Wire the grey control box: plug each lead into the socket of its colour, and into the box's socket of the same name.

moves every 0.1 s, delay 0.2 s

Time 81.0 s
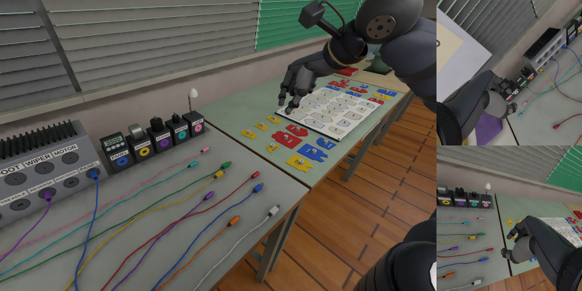C538 R539554358474597496486501599013t515527625i515567626m507543574r490540566l478539560e615554306 L354521249500600500547500412014t515473624i515433625m506457574r490460566l478461560e387518166 E472538

B500500433
B500500438
R499500500 B500500442
L500500499 B500500446
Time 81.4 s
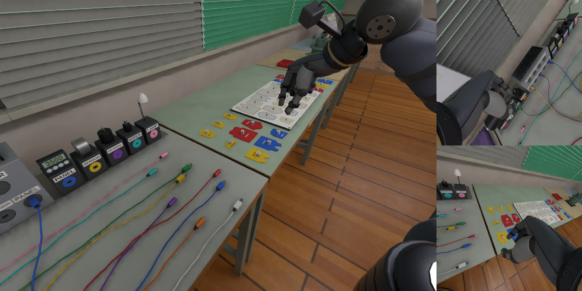C538 R539554358474597496486501599013t515527625i515567626m507543574r490540566l478539560e613554309 L354521249500600500547500412014t515473624i515433625m506457574r490460566l478461560e388518163 E472538

B500500452
B500500458
B500500464
L499500499 B500500470
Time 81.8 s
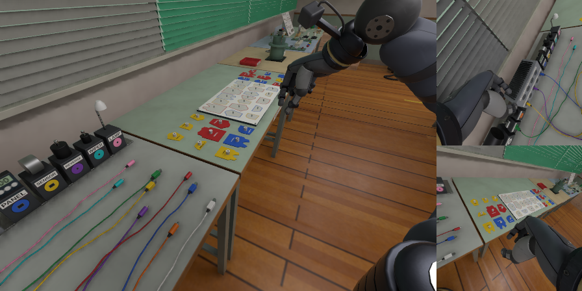C538 R539554358474597496486500599013t515527625i515567626m507543574r490540566l478539560e613554308 L354521249500600500547500412014t515473624i515433625m506457574r490460566l478461560e388518164 E472538

R499500500 B500500476
L500500499 B500500482
R499500500 L500500498 B500500489
B500500495
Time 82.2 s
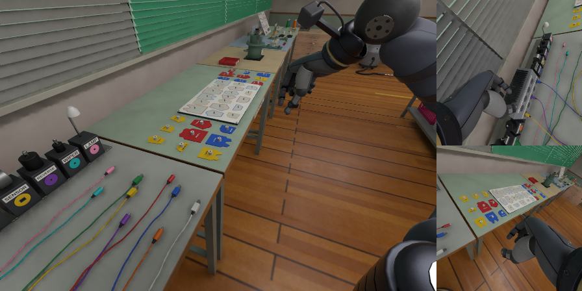C538 R539554358474597496486500599013t515527625i515567626m507543574r490540566l478539560e615554307 L354521248500600500547500412014t515473624i515433625m506457574r490460566l478461560e387518166 E472538

hold
hold
hold
E506501
E528503
